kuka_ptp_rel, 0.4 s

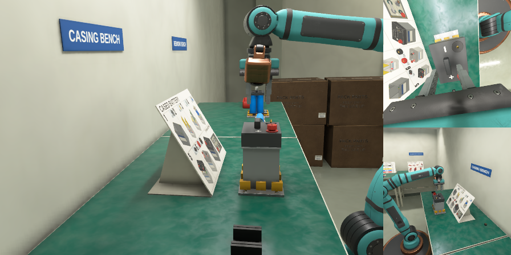R joints -13 -22 104 0 97 -81, 411 82 257, 1 1 -100, -100 -7 -1, 44. Camera 350 1092 403, 25 -94 -22, -97 -25 -4

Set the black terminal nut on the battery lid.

PTP_REL {A1 11.76, A2 4.73, A3 -4.75, A4 -0.09, A5 -0.74, A6 -1.62}
